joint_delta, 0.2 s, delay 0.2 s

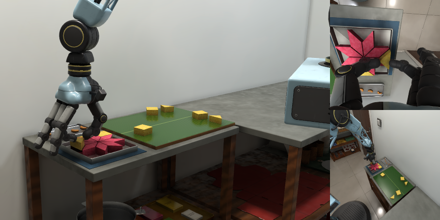R joints 4 48 11 103 -12 29 -55, 723 57 829, 2 3 -100, 37 93 4, 20, tips 0 -24 158, 30 94 176, 0 20 160, -30 105 172. Torso joints 535. Camera 99 906 1174, 39 -89 -24, -91 -41 2

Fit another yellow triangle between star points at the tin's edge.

R498510497500498490502485t500505498i500500500m500492496r500503498
